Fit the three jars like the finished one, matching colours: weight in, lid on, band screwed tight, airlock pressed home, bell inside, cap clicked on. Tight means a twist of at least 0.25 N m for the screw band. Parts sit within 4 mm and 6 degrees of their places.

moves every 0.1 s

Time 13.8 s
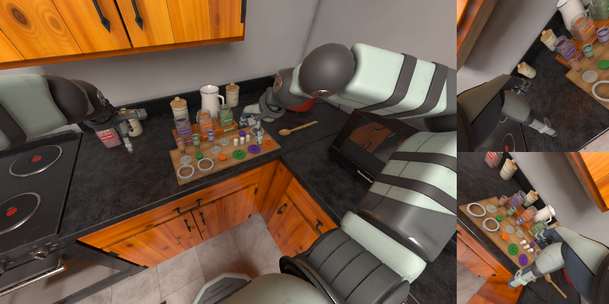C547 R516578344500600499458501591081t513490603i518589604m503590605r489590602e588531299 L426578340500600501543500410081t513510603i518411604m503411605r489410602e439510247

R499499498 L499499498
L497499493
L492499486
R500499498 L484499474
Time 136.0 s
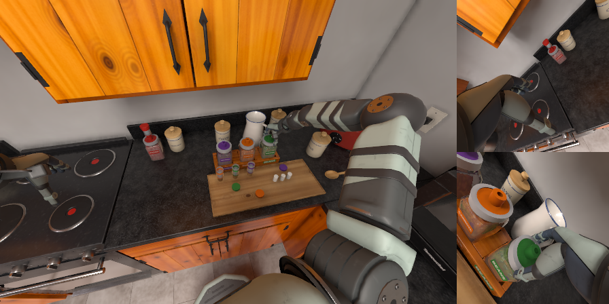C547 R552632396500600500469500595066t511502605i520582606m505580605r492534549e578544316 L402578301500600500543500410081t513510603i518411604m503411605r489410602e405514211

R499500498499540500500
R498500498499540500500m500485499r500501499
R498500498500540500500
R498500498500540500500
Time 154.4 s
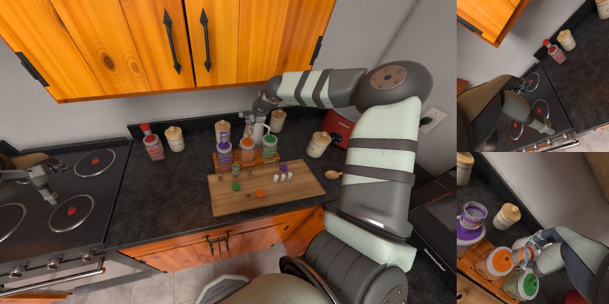C547 R524606391500600500485500599024t512520604i521557605m504557605r491536547e566530313 L402578301501600500543500410081t513510603i518411604m503411605r489410602e406514211

hold
hold
Rt506538482i496478492
R500499499
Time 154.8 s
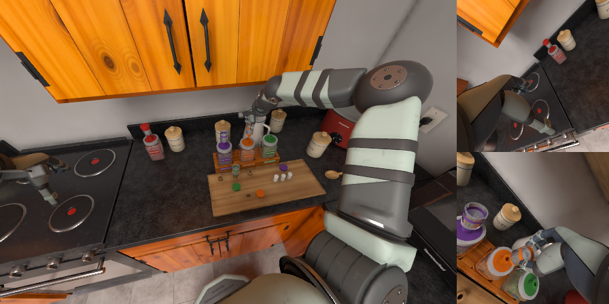C547 R524606390500600500485500599024t512520604i522556605m504557605r491536547e566530313 L402578301501600500543500410081t513510603i518411604m503411605r489410602e406514211

R499502499
R498506500
R498510500
R499511500
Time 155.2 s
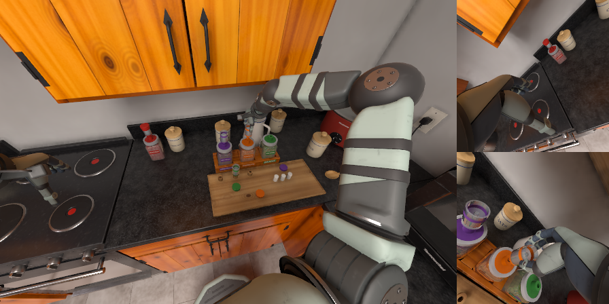C547 R524609391500600500485500599024t512520604i523556605m504557605r491536547e565531314 L402578301501600501543500410081t513510603i518411604m503411605r489410602e406514211

R500508499
hold
Rt507538481i494478491
hold
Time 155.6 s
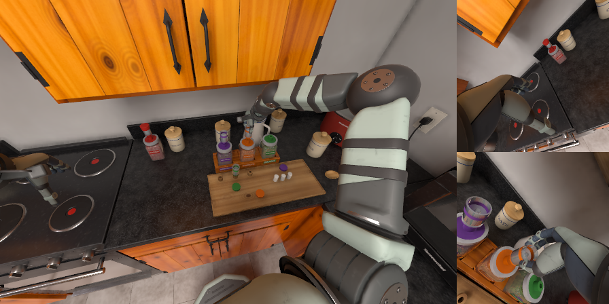C547 R524611391500600500485500599024t512520604i523556605m504557605r491536547e565532315 L402578301501600500543500410081t513510603i518411604m503411605r489410602e406514211

hold
R501504499
R501509499
R502513499e502510506
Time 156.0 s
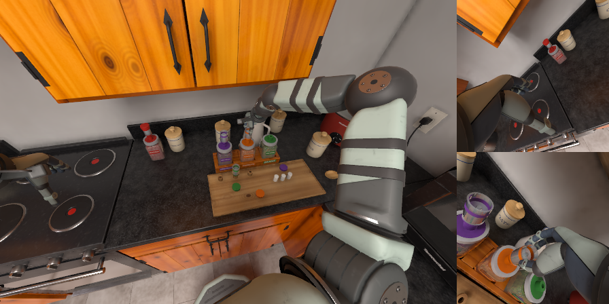C547 R524614391500600500485500599024t513520604i523556605m504557605r491536547e565533315 L402578301501600501543500410081t513510603i518411604m503411605r489410602e406514211

R502513499
R503517499
R503521499
Rt505538482i494481493
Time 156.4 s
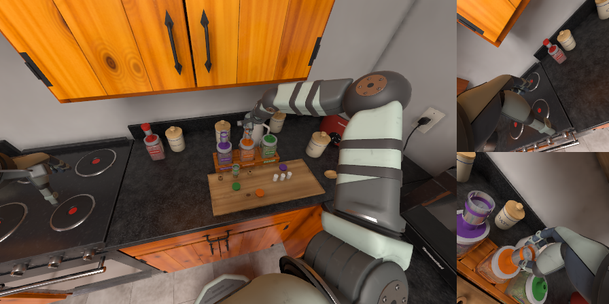C546 R524615393499600502485498599024t513519604i523555605m504556604r491536547e566535319 L402578302501600501543500410081t513510603i518411604m503411605r489410602e406514213

R504519499
hold
hold
R503509499
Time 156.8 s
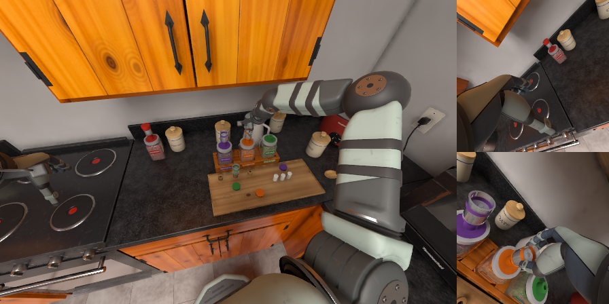C546 R524615393499600502484498599024t511519604i520556605m503556604r491536547e566535319 L402578302501600501543500410081t513510603i518411604m503411605r489410602e406514213

R502501498
R501497499
R501495498
hold
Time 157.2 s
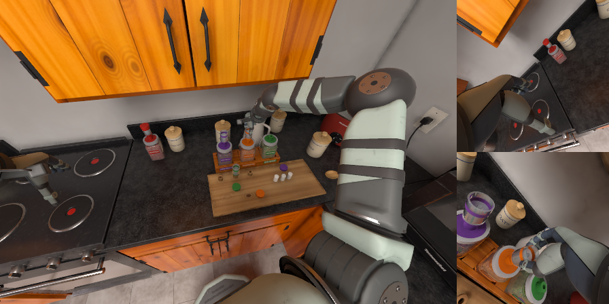C547 R524614391500600500484500599025t511519604i520557605m503557605r491536547e566534315 L402578301501600500543500410081t513510603i518411604m503411605r489410602e406514211

hold
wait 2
Rt504530489i498484495m501486494
Rt501511498i499494499m501495499
Rt500499500i500501500m500501500
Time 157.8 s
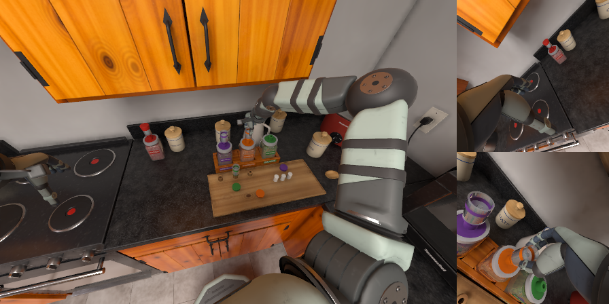C547 R524614391500600500484500599025t511519604i520557605m503557605r491536547e566533315 L402578301501600500543500410081t513510603i518411604m503411605r489410602e406514210

hold
Ri500501500m500501500
Rt500500499i499500500m500501500
Rt500498500i499502500m500503500
